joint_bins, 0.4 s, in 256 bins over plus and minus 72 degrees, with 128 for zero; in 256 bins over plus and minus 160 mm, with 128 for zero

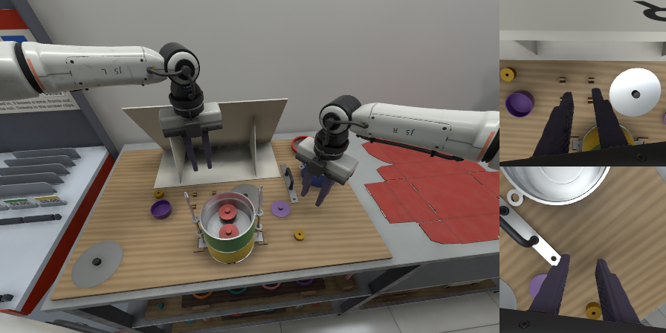R joints 93 16 -106 75 -83 76 -91, 527 -79 65, 0 -1 -100, -53 -85 1, 36. L joints 104 41 -108 89 -79 82 74, 512 232 139, 0 0 -100, 48 -88 0, 26. Torso joints 359. Base. Head 13 45. Camera 150 17 531, 69 15 -71, 22 -98 0

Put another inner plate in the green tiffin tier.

128 128 128 128 128 128 128 73 128 128 128 128 128 128 128 52 128 128 128 151 128 128
